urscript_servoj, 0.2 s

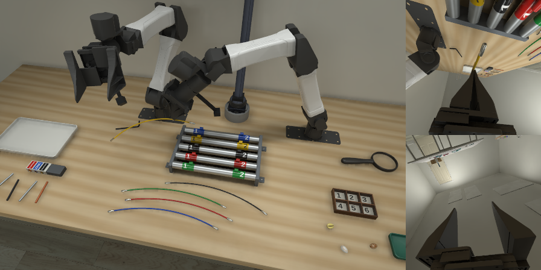R joints -17 -35 125 -7 62 6, 411 -321 360, 98 19 9, -19 98 6, 75. L joints 70 25 76 36 78 -14, 217 -192 149, 4 -69 -72, 100 4 1, 1. Camera 883 51 775, -68 -15 -71, -20 98 -1
servoj([-0.2991, -0.6041, 2.1828, -0.1145, 1.0860, 0.1081]) # right
rq_move(0) # right
servoj([1.2139, 0.4346, 1.3277, 0.6353, 1.3623, -0.2379]) # left
rq_move(251) # left

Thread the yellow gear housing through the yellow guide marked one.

servoj([1.2576, 0.5619, 1.2742, 0.6226, 1.3946, -0.2159]) # left
rq_move(255) # left
